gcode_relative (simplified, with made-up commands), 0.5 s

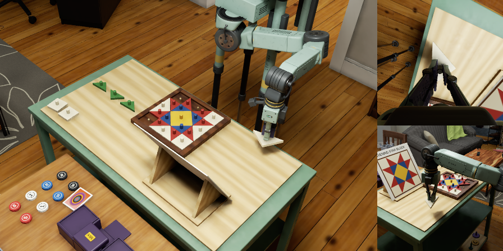R 508 410 935, 0 1 -100, 94 35 0, 10. Base. Camera 1541 945 2038, -54 -48 -69, -68 73 3

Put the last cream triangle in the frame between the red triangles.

G91 G1 X-2.1 Y-116.9 Z2.9 A0.1 B0.2 C-5.3 S6.9
